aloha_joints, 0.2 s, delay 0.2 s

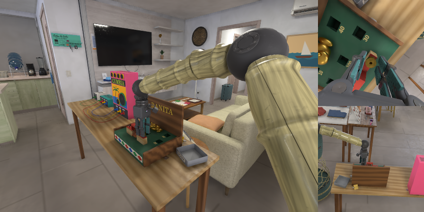R joints 137 10 35 79 148 70 166, 839 -52 72, -1 -1 -100, -74 68 0, 34. Torso joints 403. Base. Camera 142 -16 432, 94 -16 -30, -17 -99 0
[2.386, 0.172, 0.608, 1.379, 2.586, 1.227, 2.902, 0.31, 0.403, 0.000, 0.000, 0.000]

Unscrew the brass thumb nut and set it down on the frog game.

[2.385, 0.175, 0.610, 1.380, 2.584, 1.227, 2.897, 0.18, 0.403, 0.000, 0.000, 0.000]
